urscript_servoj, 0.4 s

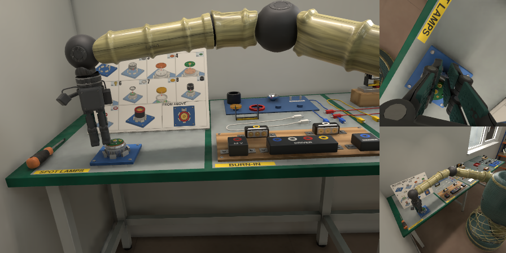R joints 105 -8 74 54 113 85 -13, 844 273 64, 0 0 -100, 95 -32 0, 14. Torso joints 397. Base. Camera 62 479 367, 79 -51 -35, -56 -82 -7
servoj([1.8402, -0.1331, 1.2956, 0.9402, 1.9734, 1.4909, -0.2271])
rq_move(223)
set_torso([0.397])
set_base([0.000, 0.000, 0.0000])

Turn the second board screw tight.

servoj([1.8245, -0.1108, 1.3428, 0.9897, 1.9267, 1.4986, -0.7130])
set_base([0.000, 0.000, -0.0001])
